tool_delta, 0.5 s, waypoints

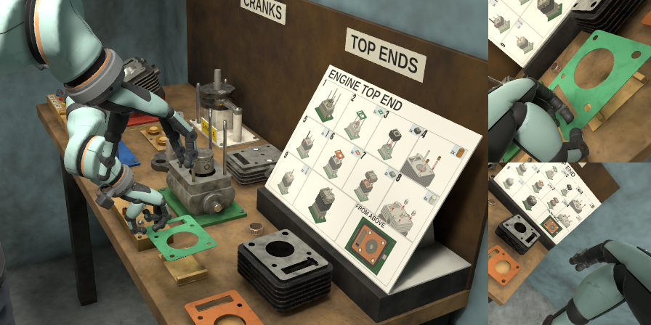R -109 316 637, 0 100 0, 89 0 46, 81, tips 13 -10 103, 18 89 104, 3 90 105. L -167 633 983, 0 100 0, -89 0 -46, 5, tips 15 -25 91, 15 -49 92, 5 -37 58. Base. Camera 1477, 1 44 90, 100 -2 0

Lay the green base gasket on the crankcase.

R500500500 L472482335500500500495t501496498i500504498m500500500 B500500500
